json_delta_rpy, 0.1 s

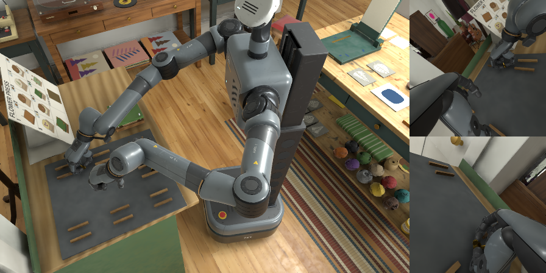R 742 106 14, 6 4 -100, 76 64 7, 2, tips 17 31 107, 25 56 109, 6 44 73, -13 40 65. L 598 282 151, -1 0 -100, -97 25 1, 37, tips 17 -10 123, 27 -82 125, 6 -44 75, -13 -41 67. Base. Camera 364 831 1046, -10 -62 -78, -99 15 0

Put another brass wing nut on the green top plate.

{"right": {"position": {"x": -1.1, "y": 0.2, "z": 12.5}, "grip": 0.00, "thumb": {"thumb_x": 0.0, "thumb_y": 1.8, "thumb_z": -0.6}, "index": {"index_x": 0.0, "index_y": -2.3, "index_z": -0.1}, "middle": {"middle_x": 0.0, "middle_y": 0.1, "middle_z": -1.6}, "ring": {"ring_x": 0.0, "ring_y": 0.1, "ring_z": -1.7}}}
